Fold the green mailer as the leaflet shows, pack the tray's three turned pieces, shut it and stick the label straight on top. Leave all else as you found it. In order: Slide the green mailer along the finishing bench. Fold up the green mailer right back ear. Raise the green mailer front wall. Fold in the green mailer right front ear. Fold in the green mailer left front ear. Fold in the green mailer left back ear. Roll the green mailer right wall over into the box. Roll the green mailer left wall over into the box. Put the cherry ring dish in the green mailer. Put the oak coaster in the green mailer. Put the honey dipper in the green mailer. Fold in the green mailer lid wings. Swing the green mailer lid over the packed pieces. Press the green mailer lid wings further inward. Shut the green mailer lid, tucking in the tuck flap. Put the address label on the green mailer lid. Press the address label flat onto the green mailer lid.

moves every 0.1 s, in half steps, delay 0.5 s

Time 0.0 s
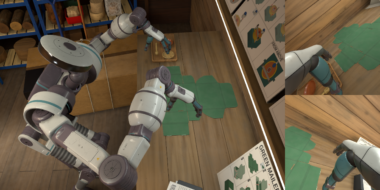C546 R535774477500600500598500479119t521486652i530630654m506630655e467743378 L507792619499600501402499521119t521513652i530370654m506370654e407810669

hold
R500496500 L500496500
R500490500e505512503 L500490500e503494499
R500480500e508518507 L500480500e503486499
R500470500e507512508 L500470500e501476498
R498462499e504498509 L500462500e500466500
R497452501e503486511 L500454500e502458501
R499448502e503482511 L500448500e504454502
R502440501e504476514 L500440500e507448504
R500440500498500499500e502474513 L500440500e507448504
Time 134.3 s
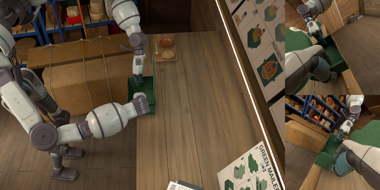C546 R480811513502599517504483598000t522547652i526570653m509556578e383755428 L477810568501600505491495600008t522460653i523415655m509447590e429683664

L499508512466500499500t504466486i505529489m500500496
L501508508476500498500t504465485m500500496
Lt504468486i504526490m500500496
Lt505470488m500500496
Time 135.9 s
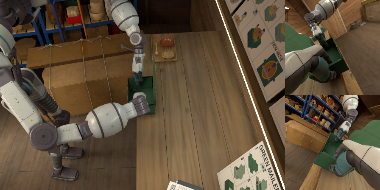C546 R480811513502599517504483598000t522547652i526570653m509556578e383755428 L477811568500600497492503600005t521458652i523419654m509446582e424693672

Lt504469487i505530489m500500496
Lt504469487m500500496
Lm500500497
Lm500499497
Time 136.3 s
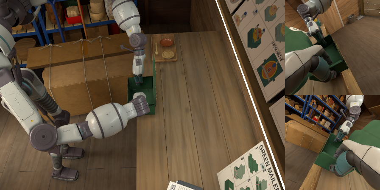C546 R480811513502599517504483598000t522547652i526570653m509556578e383755428 L477811568500600505492495600002t521456652i523421654m509446585e428685664

L500502500496500500500
L500502502484500499500
L500502504474500498500
L501502508468500498500
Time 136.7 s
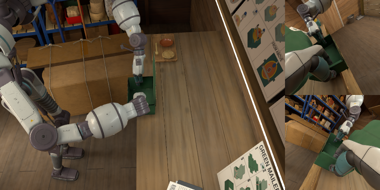C546 R480811513502599517504483598000t522547652i526570653m509556578e383755428 L477811568500600504492496600002t521456652i523421654m509445580e428685664

L502500506472500498500
Lt503469487i504521491
L502502498492500499500
L502502496496500500500
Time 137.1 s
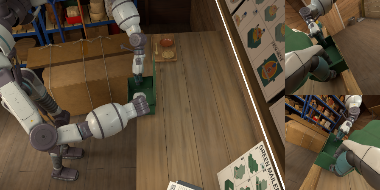C546 R480811512502599517504483598000t522547652i526570653m509556578e383755428 L477811569501600493492507599000t522454652i524427653m509444578e424692672

Lt503466485i504521490
L500504498t503470488i503519492
L500508498t502477491i502513495
L500514496t501481494i501509497
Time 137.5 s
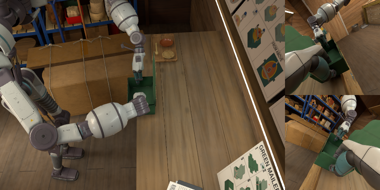C546 R480811512502599517504483598000t522547652i526570653m509556578e383755428 L477811569502599484492516598000t522453652i525430652m509443579e419702679

L500520496t501484495i501507498
L500526496t501486496i501505498
L500530496t501488496i501505498
L500534496t501489497i500504499
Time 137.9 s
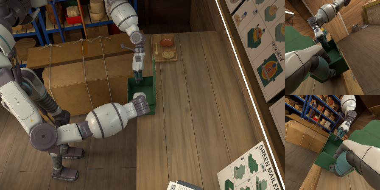C546 R480811512502599517504483598000t522547652i526570653m509556578e383755428 L477811569502599483492517598000t522453652i525429653m509444579e418703679

L500534496t501489497i500503499
Lt501490497
Li500502499
Li500501500
